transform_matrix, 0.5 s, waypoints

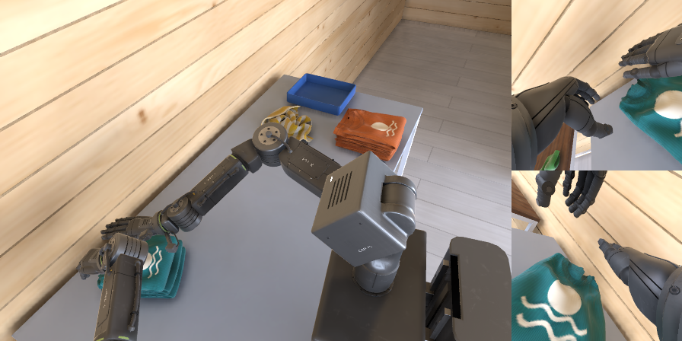R 663 -73 147, 41 13 -91, 86 27 42, 24, tips 47 87 62, 23 120 82, 3 128 87, -15 121 82, -33 103 72. L 653 45 202, 17 0 -98, -98 3 -17, 50, tips 13 -8 105, 18 -70 105, 3 -71 105, -11 -71 102, -22 -70 93. Base. Camera 107 375 981, 27 -68 -68, -94 -33 -5
right matrix: -0.295 0.865 0.406 0.663 0.956 0.267 0.125 -0.073 0.000 0.425 -0.905 0.147; gripper: 0.024; thumb: 0.047 0.087 0.062; index: 0.023 0.120 0.082; middle: 0.003 0.128 0.087; ring: -0.015 0.121 0.082; little: -0.033 0.103 0.072
left matrix: -0.027 -0.984 0.174 0.653 -1.000 0.027 -0.003 0.045 -0.002 -0.174 -0.985 0.202; gripper: 0.050; thumb: 0.013 -0.008 0.105; index: 0.018 -0.070 0.105; middle: 0.003 -0.071 0.105; ring: -0.011 -0.071 0.102; little: -0.022 -0.070 0.093
base: 0.000 0.000 0.000

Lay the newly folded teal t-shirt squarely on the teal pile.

right matrix: -0.295 0.830 0.474 0.673 0.956 0.254 0.150 -0.066 0.004 0.497 -0.868 0.033; gripper: 0.026; middle: 0.003 0.129 0.086; ring: -0.015 0.122 0.082; little: -0.033 0.104 0.070
left matrix: -0.027 -0.984 0.174 0.654 -1.000 0.027 -0.003 0.046 -0.002 -0.174 -0.985 0.202; thumb: 0.012 -0.007 0.104; index: 0.018 -0.071 0.105; little: -0.023 -0.073 0.092
